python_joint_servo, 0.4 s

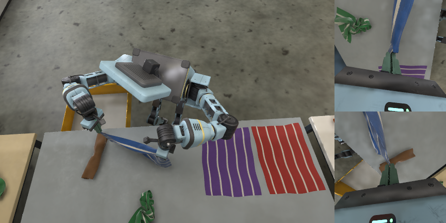R joints 148 36 -74 95 102 -108 -26, 519 -175 1101, 24 6 -97, 97 -3 24, 2. L joints 155 38 -87 92 111 -104 -33, 518 196 1092, 14 -5 -99, -99 0 -14, 2. Torso joints 298. Base. Camera 707 327 2000, -41 -20 -89, -34 94 -5
right.servo_j([2.576, 0.631, -1.294, 1.654, 1.783, -1.876, -0.453])
right.gripper.move(0.002)
left.servo_j([2.704, 0.670, -1.518, 1.602, 1.937, -1.812, -0.572])
left.gripper.move(0.002)
torso.move(0.298)
base.move(0.000, 0.000, 0.000)

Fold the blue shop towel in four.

right.servo_j([2.500, 0.614, -1.339, 1.599, 1.686, -1.806, -0.526])
right.gripper.move(0.000)
left.servo_j([2.614, 0.645, -1.544, 1.538, 1.848, -1.748, -0.639])
left.gripper.move(0.000)
